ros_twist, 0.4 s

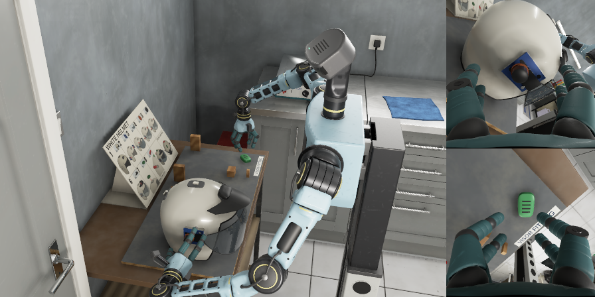R 390 -527 97, -5 2 -100, -76 -65 3, 46, tips 19 -31 132, 19 31 131, -19 31 131, -19 -31 131. L 448 185 140, -1 -100 0, -62 0 78, 112, tips 19 66 131, 19 -66 131, -19 -66 131, -19 66 131. Base. Camera 99 1280 1189, 18 -84 -52, -98 -21 1

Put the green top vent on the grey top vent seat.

right_twist: {linear: {x: -0.005, y: -0.023, z: -0.031}, angular: {x: -0.02, y: -0.07, z: -0.01}}
right_gripper: {position: 0.047}
right_thumb: {thumb_x: 0.000, thumb_y: 0.000, thumb_z: 0.000}
right_index: {index_x: 0.000, index_y: 0.000, index_z: 0.000}
right_middle: {middle_x: 0.000, middle_y: 0.000, middle_z: 0.000}
right_ring: {ring_x: 0.000, ring_y: 0.000, ring_z: 0.000}
left_twist: {linear: {x: 0.000, y: 0.000, z: 0.000}, angular: {x: 0.00, y: 0.00, z: 0.00}}
left_gripper: {position: 0.112}
left_thumb: {thumb_x: 0.000, thumb_y: 0.000, thumb_z: 0.000}
left_index: {index_x: 0.000, index_y: 0.000, index_z: 0.000}
left_middle: {middle_x: 0.000, middle_y: 0.000, middle_z: 0.000}
left_ring: {ring_x: 0.000, ring_y: 0.000, ring_z: 0.000}
cmd_vel: {linear: {x: 0.000, y: 0.000}, angular: {z: 0.000}}
